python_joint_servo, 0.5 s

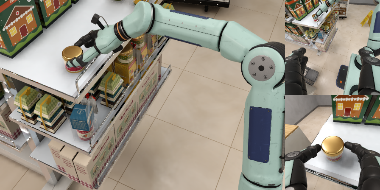R joints 45 13 32 85 6 43 33, 721 -425 386, 77 28 -57, 25 -96 -14, 91, tips 0 -46 177, 15 45 178, -15 90 178. L joints -70 -23 -17 107 -27 75 52, 325 41 542, 31 -70 -64, -92 -39 -2, 152, tips 0 92 177, 15 -91 178, -15 -91 178. Torso joints 537. Camera 184 180 1076, 29 -59 -75, -90 -44 0
right.servo_j([0.790, 0.227, 0.563, 1.489, 0.099, 0.746, 0.574])
right.gripper.move(0.091)
right.move_thumb(0.000, -0.046, 0.177)
right.move_index(0.015, 0.045, 0.178)
right.move_middle(-0.015, 0.090, 0.178)
left.servo_j([-1.227, -0.407, -0.305, 1.860, -0.471, 1.304, 0.900])
left.gripper.move(0.152)
left.move_thumb(0.000, 0.092, 0.177)
left.move_index(0.015, -0.091, 0.178)
left.move_middle(-0.015, -0.091, 0.178)
torso.move(0.537)

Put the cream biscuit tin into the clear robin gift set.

right.servo_j([0.784, 0.221, 0.558, 1.475, 0.088, 0.765, 0.581])
right.gripper.move(0.086)
right.move_thumb(0.000, -0.042, 0.177)
right.move_index(0.015, 0.042, 0.178)
